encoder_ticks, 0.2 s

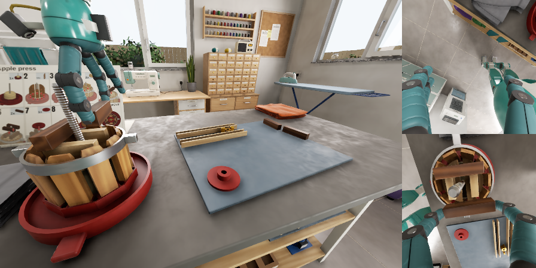R joints 109 47 -92 89 108 -79 91, 487 -91 1011, 0 0 -100, 87 -49 0, 113, tips 0 -52 146, 12 52 147, -12 104 128. L joints 103 112 -63 120 -58 108 -52, 275 392 1180, 0 0 -100, 0 -100 0, 126, tips 0 75 145, 12 -74 147, -12 -74 147. Torso joints 484. Base. Head -42 26. Camera 176 -61 1072, 67 -61 -44, -67 -74 0
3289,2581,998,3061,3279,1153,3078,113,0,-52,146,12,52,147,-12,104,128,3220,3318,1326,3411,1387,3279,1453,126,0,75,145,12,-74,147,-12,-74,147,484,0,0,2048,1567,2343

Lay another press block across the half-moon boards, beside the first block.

3288,2557,1001,3054,3278,1160,3118,99,0,-47,146,12,45,148,-12,105,127,3221,3318,1327,3412,1388,3279,1454,126,0,75,145,12,-74,147,-12,-74,147,484,0,0,2048,1568,2343
